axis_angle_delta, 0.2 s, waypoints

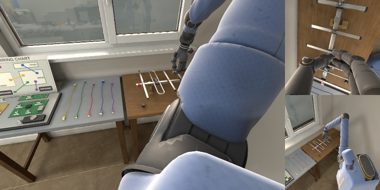R 260 -921 183, 16 -14 -98, -72 66 -21, 0, tips 0 -8 175, 15 8 177, -15 9 177. Base. Head -63 40. Camera 90 -85 653, 35 -68 -64, -89 -45 0

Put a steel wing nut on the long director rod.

position: 2.4 0.7 -1.9; rotation: -0.14 -0.14 0.98 7.6; thumb: 0.0 0.8 -0.3; index: 0.0 -0.8 -0.3; middle: 0.0 -0.6 -0.2
base: 0.0 0.0 0.0
